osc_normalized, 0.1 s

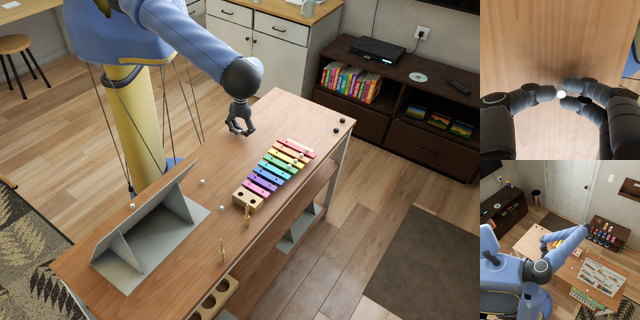R 466 -160 20, 0 -1 -100, -89 46 -1, 5, tips 0 -17 158, 15 12 161, -15 11 160. Base. Camera 701 -1465 1131, -13 71 -70, 98 18 1

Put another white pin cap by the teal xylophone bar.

[0.074, -0.083, 0.055, 0.000, 0.000, 0.000, 0.96, 0.000, 0.000, 0.000, 0.000, 0.000, 0.000, 0.000, 0.000, 0.000, 0.000, 0.000, 0.000]
